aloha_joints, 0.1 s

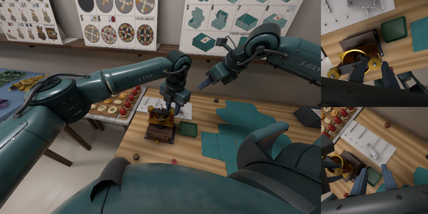R joints 133 90 -116 130 -91 75 25, 401 -329 273, 48 15 -87, 29 -96 0, 32. L joints 89 -18 -85 67 -93 94 23, 385 -183 186, 0 -1 -100, -89 -46 0, 33. Torso joints 440. Base. Head -20 46. Camera 105 -27 529, 66 -24 -72, -34 -94 0
[1.553, -0.312, -1.486, 1.176, -1.625, 1.641, 0.396, 0.30, 2.330, 1.564, -2.030, 2.268, -1.583, 1.317, 0.430, 0.29, 0.440, 0.000, 0.000, 0.000, -0.343, 0.798]

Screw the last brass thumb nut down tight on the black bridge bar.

[1.553, -0.315, -1.485, 1.175, -1.629, 1.644, 0.859, 0.30, 2.330, 1.564, -2.030, 2.268, -1.583, 1.317, 0.430, 0.29, 0.440, 0.000, 0.000, 0.000, -0.342, 0.798]
